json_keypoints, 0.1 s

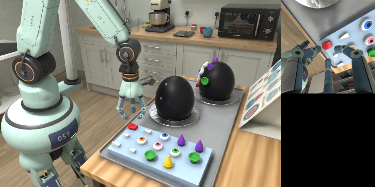R 351 129 103, 0 -1 -100, 55 -84 1, 39, tips 0 -28 146, 24 13 146, -24 13 146. Base. Camera 776 -423 561, -51 72 -47, 83 56 -4
{"arm": {"points": [350.7, 129.4, 223.0, 334.6, 153.5, 102.9, 367.3, 103.9, 103.2], "thumb": [0.0, -28.4, 146.2], "index": [23.9, 13.5, 146.2], "middle": [-23.8, 13.5, 146.2]}, "base": [0.0, 0.0, 0.000]}

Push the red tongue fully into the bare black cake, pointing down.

{"arm": {"points": [350.4, 128.3, 213.0, 333.9, 153.3, 92.9, 367.6, 102.1, 93.2], "thumb": [0.0, -28.8, 146.2], "index": [25.1, 14.4, 146.1], "middle": [-25.0, 14.4, 146.1]}}
